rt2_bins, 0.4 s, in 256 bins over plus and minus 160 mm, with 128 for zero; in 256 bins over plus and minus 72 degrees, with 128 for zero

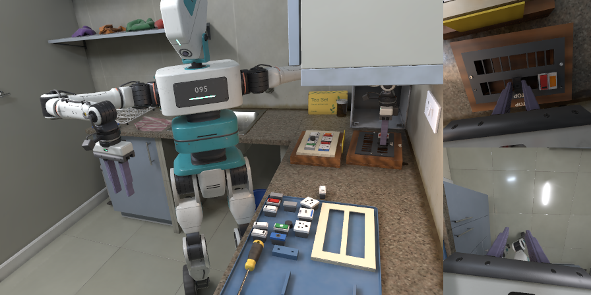R 420 -301 174, 0 0 -100, -61 -79 0, 46. L 130 776 59, 1 0 -100, -83 56 -1, 26. Base. Camera 1340 -58 666, -92 8 -39, 14 98 -11

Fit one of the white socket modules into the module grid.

0 128 128 128 128 128 128 164 130 125 157 128 128 127 202 128 128 128
